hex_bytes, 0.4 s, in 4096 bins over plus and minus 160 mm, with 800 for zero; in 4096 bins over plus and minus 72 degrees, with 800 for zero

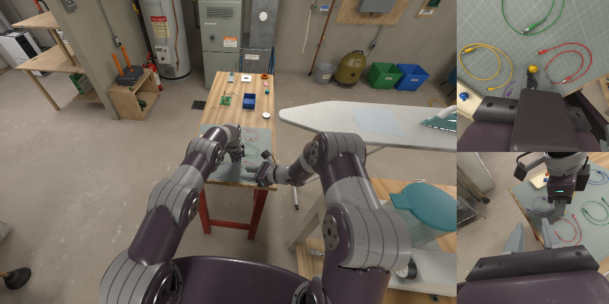R 74 687 480, -71 56 43, 51 -1 86, 36. L 38 771 608, 11 99 7, 59 -1 -80, 24. Camera 792, 0 75 66, 100 0 0

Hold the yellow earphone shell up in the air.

8008008008008008009D47F180285D800800800BD5
